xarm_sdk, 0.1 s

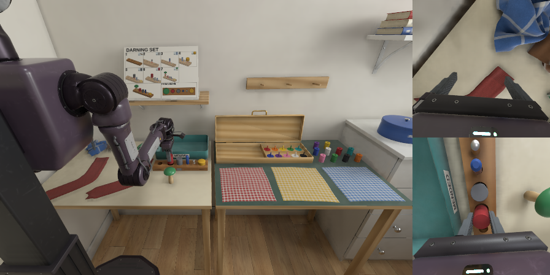R 458 -278 866, 0 0 -100, -100 -1 0, 35. L 495 248 883, 0 0 -100, 67 -74 0, 110. Base. Camera -435 -520 1482, 88 3 -48, 2 -100 -2
right.set_servo_cartesian([457.7, -278.2, 866.4, -179.8, 0.0, -89.6])
right.set_gripper_position(271)
left.set_servo_cartesian([495.0, 248.3, 883.4, 179.9, 0.1, 42.3])
left.set_gripper_position(850)
base.move(0.0, 0.0, 0.0)

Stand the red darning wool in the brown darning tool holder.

right.set_servo_cartesian([456.5, -278.2, 864.6, -179.9, 0.0, -89.6])
right.set_gripper_position(233)
